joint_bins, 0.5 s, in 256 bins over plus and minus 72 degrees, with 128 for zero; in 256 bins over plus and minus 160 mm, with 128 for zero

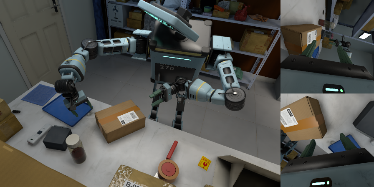R joints 128 56 -115 66 -65 90 -37, 531 -467 960, -17 19 -97, 65 -71 -26, 80. L joints 104 17 -110 135 -11 -72 5, 378 -96 988, 65 -72 -24, 16 -18 97, 70. Torso joints 430. Base. Camera 1141 -9 1729, -73 -16 -67, -23 97 2

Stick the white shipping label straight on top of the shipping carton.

done
